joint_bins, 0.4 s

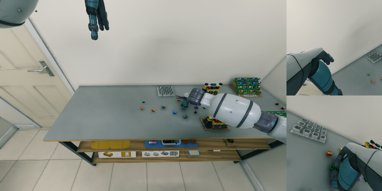R joints 70 58 -70 105 30 -69 77, 721 -341 2, 0 0 -100, 93 -38 0, 3, tips 24 40 133, 27 72 135, 9 55 79. L joints 111 42 -50 113 69 -111 57, 656 159 552, 0 0 -100, -100 0 0, 119, tips 21 14 152, 30 -130 154, 6 -130 154. Torso joints 497. Base. Camera 187 -1 647, 72 -1 -70, -2 -100 0

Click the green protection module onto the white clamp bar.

132 131 132 134 134 121 124 0 128 128 128 128 128 128 128 128 128 128 128 128 128 128 128 128 255 128 128 128 128 128 128 128 128 128 128 128 128 128
